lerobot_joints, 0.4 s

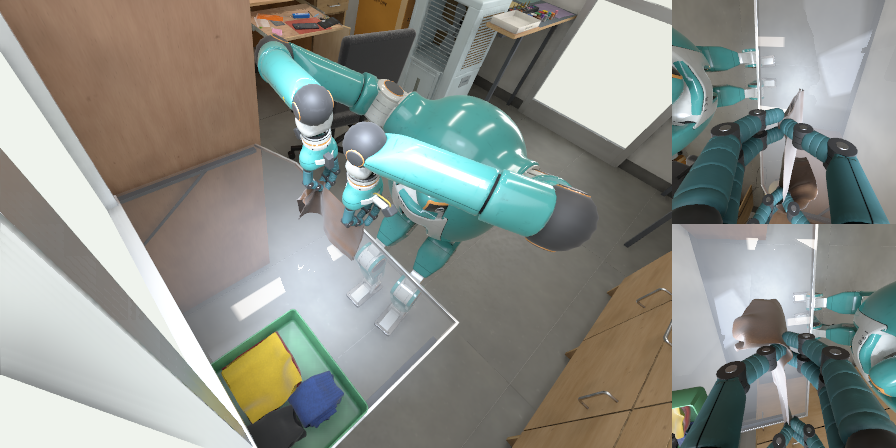R joints 128 70 -72 110 124 -101 -102, 400 -149 1019, -20 1 -98, -98 8 20, 0, tips 0 -6 146, 12 6 148, -12 4 147. L joints 146 43 -92 92 -47 89 71, 408 -11 1023, -21 2 -98, 97 -8 -21, 0, tips 0 5 142, 12 -8 145, -12 -7 145. Torso joints 381. Base. Camera 814 227 1574, -50 -38 -78, -71 69 12
{"right_j1.pos": 127.6, "right_j2.pos": 69.9, "right_j3.pos": -72.2, "right_j4.pos": 110.5, "right_j5.pos": 124.1, "right_j6.pos": -101.0, "right_j7.pos": -102.3, "right_grip.pos": 0, "right_thumb_x.pos": 0.0, "right_thumb_y.pos": -5.9, "right_thumb_z.pos": 146.1, "right_index_x.pos": 11.5, "right_index_y.pos": 5.6, "right_index_z.pos": 147.5, "right_middle_x.pos": -11.5, "right_middle_y.pos": 4.3, "right_middle_z.pos": 147.0, "left_j1.pos": 145.9, "left_j2.pos": 43.2, "left_j3.pos": -91.8, "left_j4.pos": 92.0, "left_j5.pos": -47.0, "left_j6.pos": 89.4, "left_j7.pos": 70.7, "left_grip.pos": 0, "left_thumb_x.pos": 0.0, "left_thumb_y.pos": 4.7, "left_thumb_z.pos": 141.7, "left_index_x.pos": 11.5, "left_index_y.pos": -8.0, "left_index_z.pos": 145.0, "left_middle_x.pos": -11.5, "left_middle_y.pos": -6.8, "left_middle_z.pos": 144.7, "t1.pos": 381.5, "forward.pos": 0.0, "left.pos": 0.0, "turn_left.pos": 0.0}

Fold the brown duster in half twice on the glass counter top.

{"right_j1.pos": 128.3, "right_j2.pos": 72.4, "right_j3.pos": -69.7, "right_j4.pos": 119.7, "right_j5.pos": 131.9, "right_j6.pos": -99.1, "right_j7.pos": -94.6, "right_grip.pos": 0, "right_thumb_x.pos": 0.0, "right_thumb_y.pos": 18.8, "right_thumb_z.pos": 131.4, "right_index_x.pos": 11.5, "right_index_y.pos": -15.2, "right_index_z.pos": 136.8, "right_middle_x.pos": -11.5, "right_middle_y.pos": -15.2, "right_middle_z.pos": 136.5, "left_j1.pos": 148.3, "left_j2.pos": 46.3, "left_j3.pos": -90.8, "left_j4.pos": 102.3, "left_j5.pos": -41.3, "left_j6.pos": 86.6, "left_j7.pos": 76.9, "left_grip.pos": 0, "left_thumb_x.pos": 0.0, "left_thumb_y.pos": -8.9, "left_thumb_z.pos": 134.4, "left_index_x.pos": 11.5, "left_index_y.pos": 6.8, "left_index_z.pos": 137.9, "left_middle_x.pos": -11.5, "left_middle_y.pos": 6.1, "left_middle_z.pos": 138.5, "t1.pos": 380.7, "forward.pos": 0.0, "left.pos": 0.0, "turn_left.pos": 0.0}
